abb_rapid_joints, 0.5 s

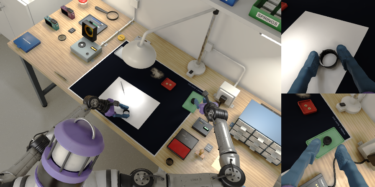R joints 75 95 -88 90 -73 29 -21, 509 -627 908, 76 6 -64, 8 -100 0, 30. L joints 52 -15 -52 47 -105 54 -57, 533 -241 801, 0 -83 -56, -100 0 0, 34. Torso joints 168. Camera -236 -170 2169, 54 -10 -84, -10 -99 6
T_ROB_R: MoveAbsJ [75.4,95.3,-87.5,89.9,-72.6,29.5,-20.7], vmax, fine, tool0;
T_ROB_R: g_MoveTo 30.0;
T_ROB_L: MoveAbsJ [52.3,-15.0,-51.9,46.7,-104.5,54.5,-56.7], vmax, fine, tool0;
T_ROB_L: g_MoveTo 34.3;
Set_torso [168.1];

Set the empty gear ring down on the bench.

T_ROB_R: MoveAbsJ [75.4,95.3,-87.6,89.8,-72.3,29.4,-21.1], vmax, fine, tool0;
T_ROB_L: MoveAbsJ [52.3,-15.0,-51.9,46.8,-104.6,54.5,-56.6], vmax, fine, tool0;
T_ROB_L: g_MoveTo 54.4;
